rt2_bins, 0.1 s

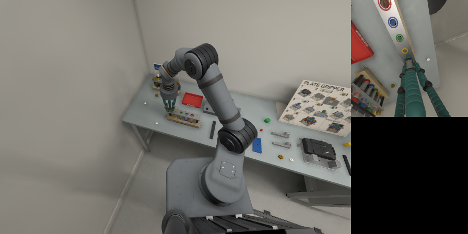R 529 179 120, 0 0 -100, -100 -4 0, 28. Camera 9 166 825, 54 -2 -84, -5 -100 0

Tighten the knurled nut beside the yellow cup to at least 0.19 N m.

0 128 128 128 128 128 169 199
